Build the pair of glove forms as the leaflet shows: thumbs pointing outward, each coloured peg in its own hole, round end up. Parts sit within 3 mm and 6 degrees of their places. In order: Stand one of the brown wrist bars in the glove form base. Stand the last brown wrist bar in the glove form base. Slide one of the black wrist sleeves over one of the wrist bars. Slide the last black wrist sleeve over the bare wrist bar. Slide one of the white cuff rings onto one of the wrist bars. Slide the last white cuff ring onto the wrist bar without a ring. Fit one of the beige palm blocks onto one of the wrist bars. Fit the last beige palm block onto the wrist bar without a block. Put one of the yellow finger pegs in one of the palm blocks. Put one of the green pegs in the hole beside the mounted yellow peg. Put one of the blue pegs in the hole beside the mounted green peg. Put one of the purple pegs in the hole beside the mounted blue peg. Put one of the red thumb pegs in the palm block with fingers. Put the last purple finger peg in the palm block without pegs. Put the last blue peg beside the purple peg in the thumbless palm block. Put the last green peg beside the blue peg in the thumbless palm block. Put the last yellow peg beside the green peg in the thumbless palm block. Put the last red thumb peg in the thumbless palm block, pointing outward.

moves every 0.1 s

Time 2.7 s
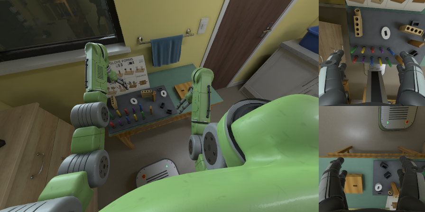C557 R545648343500600500406500465126t518426647i518574647m482574647r482426647e539613271 L424634369500600500594500535126t518574647i518426647m482426647r482574647e435587294

R500499499 L500499498
B500498499
B502493495
B504486489
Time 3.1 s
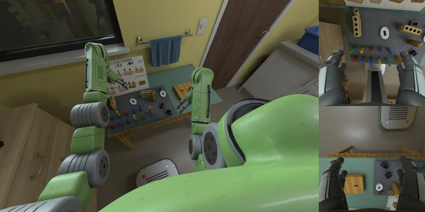C557 R546647343500600500406500465126t518426647i518574647m482574647r482426647e540613272 L424634369500600500594500535126t518574647i518426647m482426647r482574647e436587294

R502501500 B505479484
B506472479
B508465473
L503499500 B509458469
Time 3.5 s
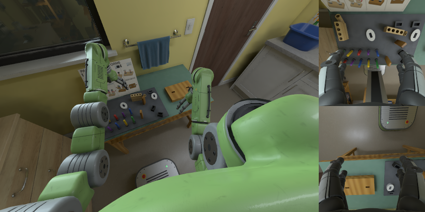C557 R546648343500600500406500465126t518426647i518574647m482574647r482426647e538613271 L424634369500600500594500535126t518574647i518426647m482426647r482574647e433587292

B510453465
B510449462
B511445458
B512441455
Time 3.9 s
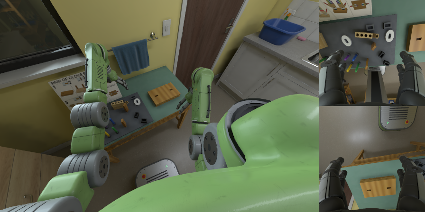C557 R546648343500600500406500465126t518426647i518574647m482574647r482426647e536613270 L424634369500600500594500535126t518574647i518426647m482426647r482574647e432587291

B513438453
B513436452
B513435451
B513434450
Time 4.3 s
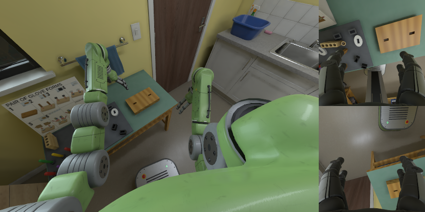C557 R546648343500600500406500465126t518426647i518574647m482574647r482426647e536613269 L424634368500600500594500535126t518574647i518426647m482426647r482574647e431587290

B513434451
B513435452
B512438453
B512441455
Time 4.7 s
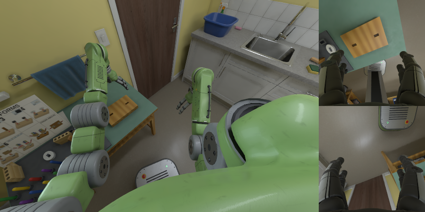C557 R545648342500600500406500465126t518426647i518574647m482574647r482426647e535613269 L424634368500600500594500535126t518574647i518426647m482426647r482574647e431587290

B511445458
B511449461
B510453465
B509459469
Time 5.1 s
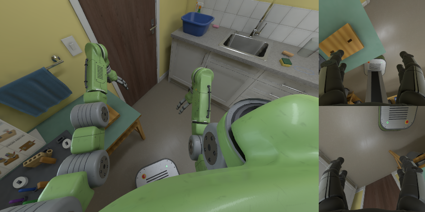C557 R545648342500600500406500465126t518426647i518574647m482574647r482426647e536613269 L423634368500600500594500535126t518574647i518426647m482426647r482574647e432587291

B508465473
B506472478
B505478484
B503485489
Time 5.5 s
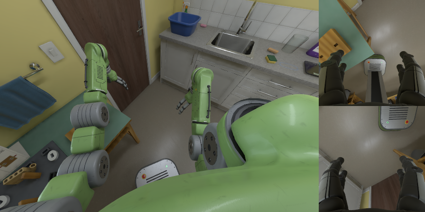C557 R545648342500600500406500465126t518426647i518574647m482574647r482426647e538613270 L423634368500600500594500535126t518574647i518426647m482426647r482574647e434587293

B502492494
hold
hold
hold
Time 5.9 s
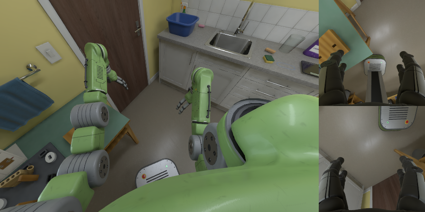C557 R545648343500600500406500465126t518426647i518574647m482574647r482426647e539613271 L423634369500600500593500535126t518574647i518426647m482426647r482574647e435587294

hold
hold
L495500492500497500500t500497500i500504500m500503500r500496500
L488501484500493500500t500491500i500509500m500509500r500491500
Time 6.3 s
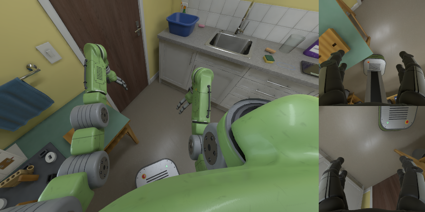C557 R545648343500600500406500465126t518426647i518574647m482574647r482426647e539613271 L422634367500600500592500538126t518572647i518429647m482428647r482571647e434588293

L479503476500489500500t500488500i500512500m500512500r500488500
L474505471499485499500t500490500i500511500m500511500r500489500
L471507468498482499500t500493500i500511500m500511500r500489500
L471507468498482499500t500495500i500511500m500511500r500489500
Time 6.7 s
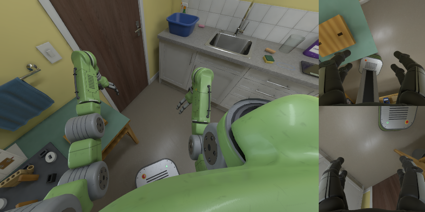C557 R546648343500600500406500465126t518426647i518574647m482574647r482426647e539613271 L411637355501600499581500558099t518559647i518444647m482443647r482556647e431593285

L472507468499481500500t500495500i500511500m500511500r500489500
L473507469499481500500t500494500i500511500m500511500r500489500e490507480
L475506470498481499500t500492500i500511500m500511500r500489500
L475506471498481499500t500491500i500511500m500511500r500489500
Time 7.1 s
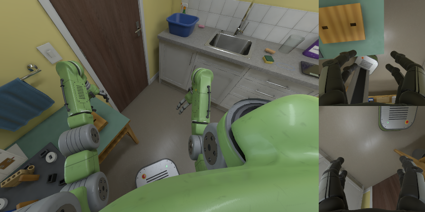C557 R546648343500600500406500465126t518426647i518574647m482574647r482426647e539613271 L401640344502600499565499576080t518552647i518456647m482455647r482544647e427598275

L475507472499481499500t500491500i500512500m500512500r500488500
L476507472499481499500t500491500i500512500m500512500r500488500
L476506473499481499500t500492500i500512500m500512500r500488500
L477506473499481499500t500490500i500506500m500506500r500494500
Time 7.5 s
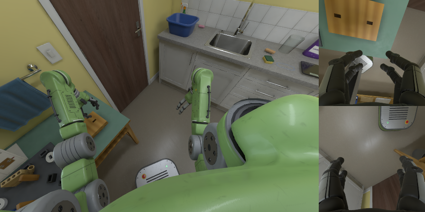C557 R546648343500600500406500465126t518426647i518574647m482574647r482426647e539613271 L390643331505600499537499593051t518539647i518471647m482471647r482529647e423602268

L478506473499482499500t500488500i500506500m500506500r500494500
L478506474499482499500t500488500
L478506475499481499500t500497499i500507498m500507498r500493498
L478506475499481499500t500490496i500518494m500518494r500482494
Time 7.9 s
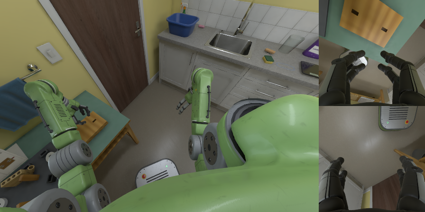C557 R545648343500600500406500465126t518426647i518574647m482574647r482426647e539613271 L381646322506600500514499599035t518527647i518476647m482476647r482524647e420605262

L478505474499481499500t500497499i500502499m500502499r500498499
L479505474499482499500t500491498i500508498m500508498r500492498
L479505475500482499500t500501502i500491503m500491503r500509503
L479506475500481499500
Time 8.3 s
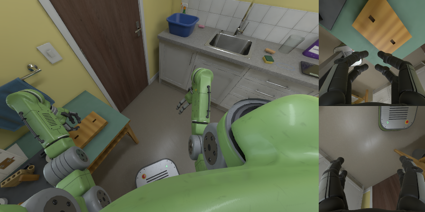C557 R546648343500600500406500465126t518426647i518574647m482574647r482426647e539613271 L372648312508600501486500599020t518520645i518484644m482484644r482516644e417608256

L479506475500481500500
L480506475500481500500
L480505476500481499500t500501500
L479506475500482499500i500499500r500501500
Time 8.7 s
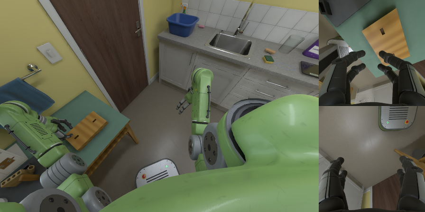C557 R546648343500600500406500465126t518426647i518574647m482574647r482426647e539613271 L362651300509599505455500589031t518524647i518477646m482477646r482523646e414612252

L479506475500482499500
L479506475500481500500
L479505475501481500500
L480505475501482499500
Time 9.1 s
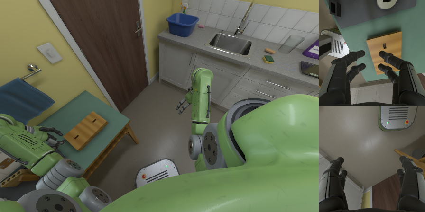C557 R546648343500600500406500465126t518426647i518574647m482574647r482426647e539613271 L354654291508599508435500576032t518524646i518476647m482476646r482524646e411615247

L479506475500482499500
L479506475500481500500
L479506474501481500500
L478506473501481500500
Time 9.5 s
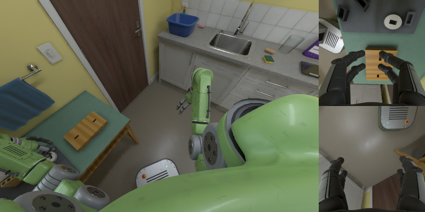C557 R546648343500600500406500465126t518426647i518574647m482574647r482426647e540613272 L343657279507599511415500552032t518524646i518476647m482476646r482524646e406618243

L478506473501481500500
L478506472500481500500
L477506472501482500500
L476507472501482501500
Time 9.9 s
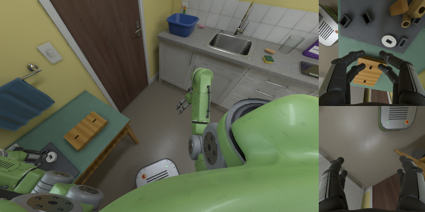C557 R546648343500600500406500465126t518426647i518574647m482574647r482426647e540613272 L332660268504599514404501527032t518524646i518476647m482476647r482524646e401621239

L476507471501481501500
L476508470501481500500
L475508469501481500500
L474509468500481501500
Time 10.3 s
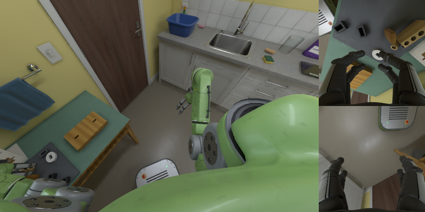C557 R546648343500600500406500465126t518426647i518574647m482574647r482426647e540613272 L321664255501599516400501498032t518524646i518476647m482476647r482524646e395622234

L474509468500482501500
L475510470501484501500
L480509475501487501500
L487508482500491502500
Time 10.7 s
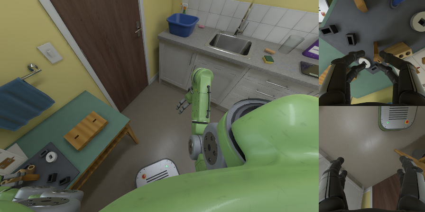C557 R546648343500600500406500465126t518426647i518574647m482574647r482426647e540613272 L312668245497598517402501478032t518524646i518476647m482476647r482524646e389620229

L494504491
L499500497500499501500
hold
hold
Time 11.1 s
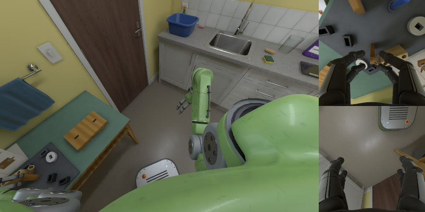C557 R546648343500600500406500465126t518426647i518574647m482574647r482426647e540613272 L310670242496598517403500475032t518524646i518476647m482476647r482524646e389620228

hold
hold
hold
L502498499
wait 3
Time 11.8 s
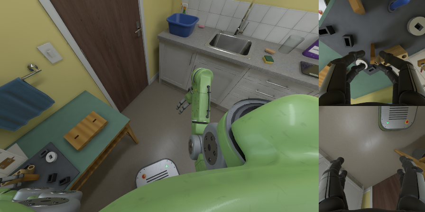C557 R546648343500600500406500465126t518426647i518574647m482574647r482426647e540613272 L310669242496598517403500475032t518524646i518476647m482476647r482524646e389621228

L500503499
L499508499
L499512499
L500514500
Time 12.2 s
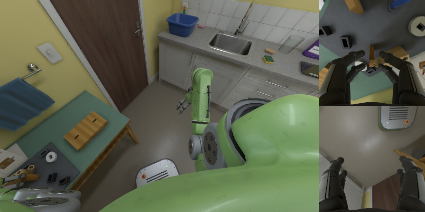C557 R546648343500600500406500465126t518426647i518574647m482574647r482426647e540613272 L309674242496598517403500475032t518524646i518476647m482476647r482524646e388621228

L501516499
L501515500
L502509499
hold
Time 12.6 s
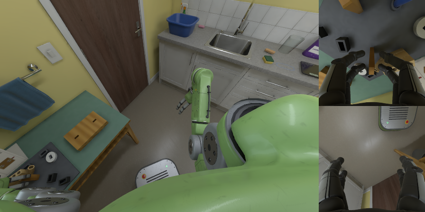C557 R546648343500600500406500465126t518426647i518574647m482574647r482426647e540613272 L310679242496598517403500475032t518524646i518476647m482476647r482524646e389622228

L501499499
hold
Lm500508500r500492500
Lm500507501r500493501
Lm500507501r500493501
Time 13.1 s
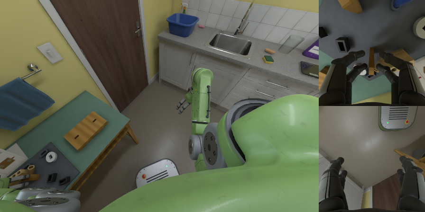C557 R546648343500600500406500465126t518426647i518574647m482574647r482426647e540613272 L309679242496598517403500475032t518524646i518476647m482482647r482518647e389622228

Lm500507500r500492500
Lm500506499
hold
Lm500505499r500496499
Lm500507498r500494498
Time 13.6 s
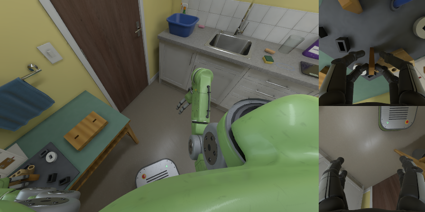C557 R546648343500600500406500465126t518426647i518574647m482574647r482426647e540613272 L309679242496598517403500475032t518524646i518476647m482487647r482513648e389622228

Lm500509497r500492497
Lm500510496r500490496
Lm500512495r500489495
Lr500488495
hold
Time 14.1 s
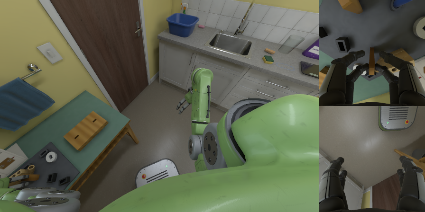C557 R546648343500600500406500465126t518426647i518574647m482574647r482426647e540613272 L309679242496598517403500475032t518524646i518476647m482488647r482513647e389622228

L501497500
L502492500
L503486502500501500500
L507485511500504500500
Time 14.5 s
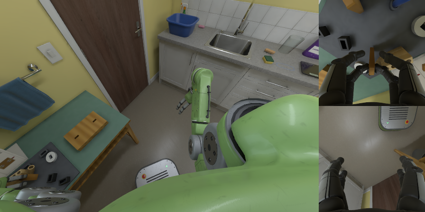C557 R546648343500600500406500465126t518426647i518574647m482574647r482426647e540613272 L310675243496598517403500476032t518524646i518476647m482488647r482513647e389622228

L513489521500507500500
L520491533500511500500
L525492540500515500500
L526493543500517500500
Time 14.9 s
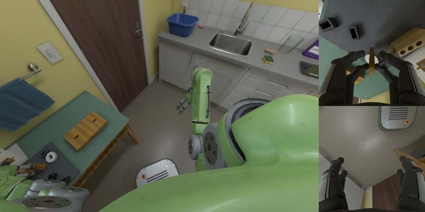C557 R546648343500600500406500465126t518426647i518574647m482574647r482426647e540613272 L317672255498599517400499491032t518524646i518476647m482488647r482513647e394624233

L525494543500518499500
L524495541500518499500
L523495540500518500500
L524495540501518500500
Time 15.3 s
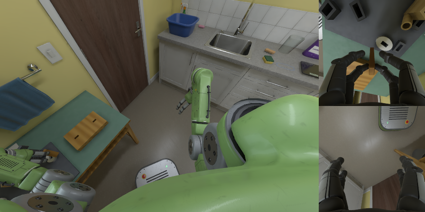C557 R546648343500600500406500465126t518426647i518574647m482574647r482426647e540613272 L329670276503599516402500520032t518524646i518476647m482488647r482513647e398625240

L525494541501519499500
L525495542500518499500
L526496543500517500500
L524497540501515500500
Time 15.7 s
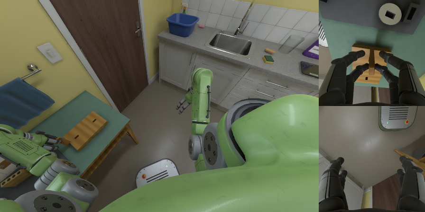C557 R546648343500600500406500465126t518426647i518574647m482574647r482426647e540613271 L339669294507599515411500545032t518524646i518476647m482488647r482513647e401623248

L521498535501513500500
L515500524500509500500
L509503514500504500500
L504503505501501500500
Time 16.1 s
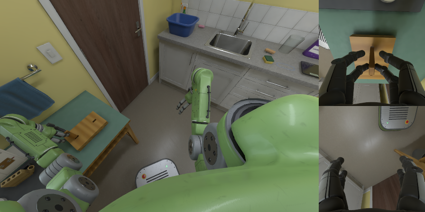C557 R546648343500600500406500465126t518426647i518574647m482574647r482426647e539613271 L344669303509599513416500555032t518524646i518476647m482488647r482513647e402623253

L502501501
hold
hold
L500501499
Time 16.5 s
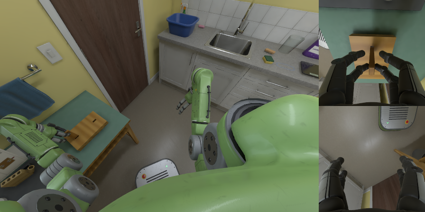C557 R546648343500600500406500465126t518426647i518574647m482574647r482426647e540613271 L345670303509599514416500555032t518524646i518476647m482488647r482513647e403623253

L500503499500501499500
L500505499
L500506499
L501506499
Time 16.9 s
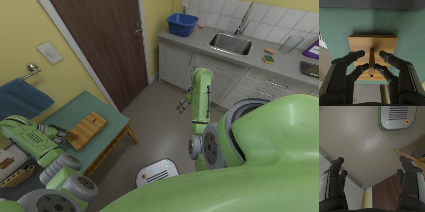C557 R546648343500600500406500465126t518426647i518574647m482574647r482426647e540613271 L344673303510598514417501556032t518524646i518476647m482488647r482513647e402623253

L501506500
L501508500
L501509499
L501505499
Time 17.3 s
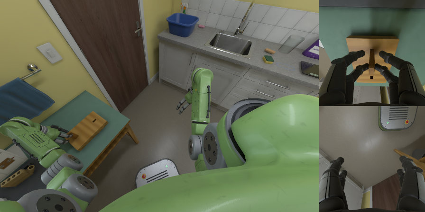C557 R546648343500600500406500465126t518426647i518574647m482574647r482426647e540613271 L344676303510598514417501555032t518524646i518476647m482488647r482513647e402624253

L501501499
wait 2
Lm500494499r500506499
hold
Lm500494499r500506499
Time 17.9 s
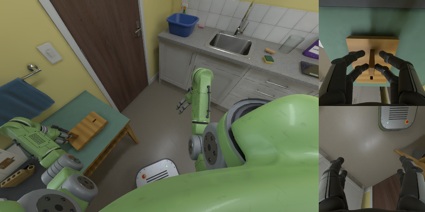C557 R546648343500600500406500465126t518426647i518574647m482574647r482426647e540613271 L344677303510598514417501555032t518524646i518476647m482484646r482516646e402625253

Lm500491500r500508500
Lm500492501r500508501
Lm500495501r500505501
hold
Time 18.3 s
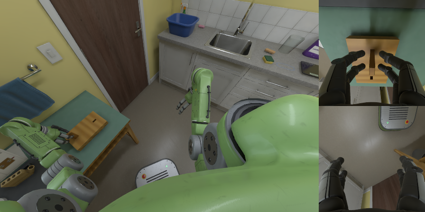C557 R546648343500600500406500465126t518426647i518574647m482574647r482426647e540613271 L344677303510598514417501555032t518524646i518476647m482476647r482525647e402625253

hold
hold
L501489500
L501480499
L500478496500499501500
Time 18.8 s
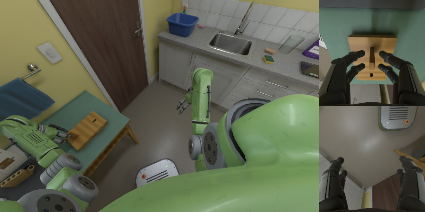C557 R546648343500600500406500465126t518426647i518574647m482574647r482426647e540613271 L345673303510598514417500555032t518524646i518476647m482475647r482525647e402624253

L499482491500497500500
L497489478500493500500
L495495464500488500500
L494498455500484500500
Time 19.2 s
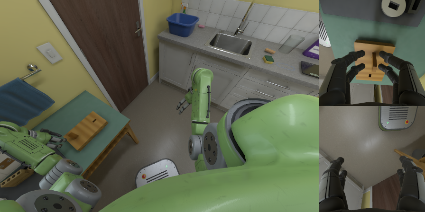C557 R546648343500600500406500465126t518426647i518574647m482574647r482426647e540613271 L342668292507598516410500544032t518524646i518476647m482475647r482525647e404625248

L493499453500482499500
L493499454500481499500
L493499456499481500500
L494500457499481500500
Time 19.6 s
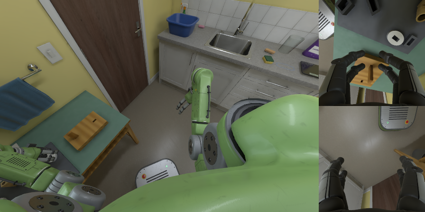C557 R546648343500600500406500465126t518426647i518574647m482574647r482426647e540613272 L339667273503598517401500517032t518524646i518476647m482475647r482525647e407628239

L495500458499481500500
L495500459500481500500
L494500459500481500500
L494500459499481500500
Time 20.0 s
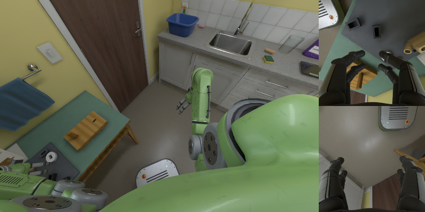C557 R546648343500600500406500465126t518426647i518574647m482574647r482426647e539613272 L336668255498598518401500488032t518524646i518476647m482475647r482525647e409630232

L494500460499481500500
L494500459500481500500
L494500458500481500500
L494500456499481500500
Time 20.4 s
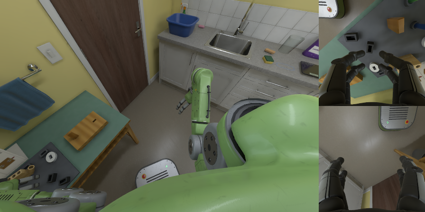C557 R545648343500600500406500465126t518426647i518574647m482574647r482426647e540613272 L333668238493598516408500460032t518524646i518476647m482475647r482525647e410632227

L494500454499481500500
L494501454500482500500
L493501455500484500500
L494502463499487500500
